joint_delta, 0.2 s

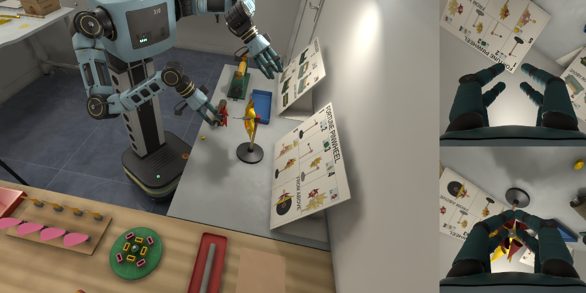R joints 32 22 -31 112 -146 85 66, 549 -76 954, 54 36 -76, -81 47 -35, 0, tips 19 -4 131, 19 9 131, -19 13 131, -19 -15 131. L joints 97 28 -84 89 -129 84 -154, 651 119 1112, 72 15 -68, -60 62 -51, 25, tips 19 21 131, 19 -20 131, -19 -21 131, -19 21 131. Torso joints 689. Base. Camera 998 -602 1535, -42 54 -73, 75 66 6

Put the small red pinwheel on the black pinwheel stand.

R489459527476486495592500t500503499i500497499m500494498r500505498 Li500500500m500500500r500500500 B500500500
